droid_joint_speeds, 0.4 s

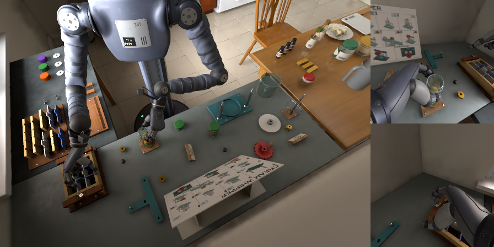R joints 23 22 -24 105 -4 -76 89, 628 -212 921, 48 32 -82, 63 -77 7, 60, tips 15 9 124, 23 84 126, 6 84 125, -10 41 66, -21 39 60. L joints 13 29 -60 126 -12 -67 105, 417 -8 871, 23 -63 -74, -94 -34 0, 41, tips 16 -17 124, 24 -73 125, 8 -73 125, -10 -43 56, -22 -42 51. Torso joints 725. Base. Camera 835 191 1655, -50 -1 -86, 5 100 -4

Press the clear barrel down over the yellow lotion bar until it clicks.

[0.00, 0.00, 0.00, 0.00, 0.00, 0.00, 0.00, 0.37, 0.000, 0.000, 0.000, 0.000, 0.000, 0.000, 0.000, 0.000, 0.000, 0.000, 0.000, 0.000, 0.000, 0.000, 0.000, -0.07, 0.01, -0.05, -0.21, -0.13, 0.23, 0.12, 0.72, 0.000, 0.000, 0.000, 0.000, 0.000, 0.000, 0.000, 0.000, 0.000, 0.000, 0.000, 0.000, 0.000, 0.000, 0.000, 0.001, 0.000, 0.000, 0.000]
